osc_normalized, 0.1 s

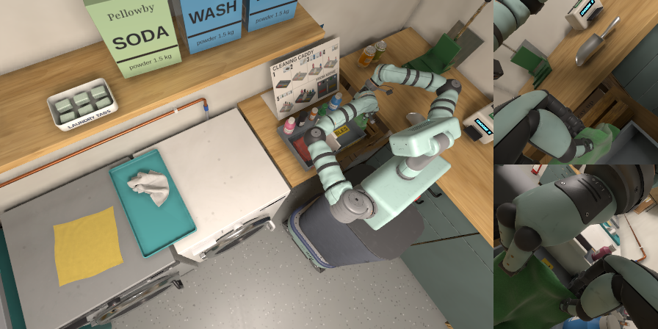R 419 -242 141, 1 3 -100, 10 99 3, 2, tips 13 27 105, 18 40 105, 4 42 105. L 335 -251 139, 0 0 -100, 10 99 0, 1, tips 12 -22 104, 17 -35 103, 4 -36 105. Base. Camera 133 699 1234, 29 -26 -92, -59 -80 4

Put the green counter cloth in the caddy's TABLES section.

[0.003, 0.042, -0.019, 0.000, 0.000, 0.000, 1.00, 0.000, 0.000, 0.000, 0.000, 0.000, 0.000, 0.000, 0.000, 0.000, 0.002, 0.039, -0.020, 0.014, -0.002, 0.001, 1.00, 0.000, 0.000, 0.000, 0.000, 0.000, 0.000, 0.000, 0.000, 0.000, 0.000, 0.000, 0.000]
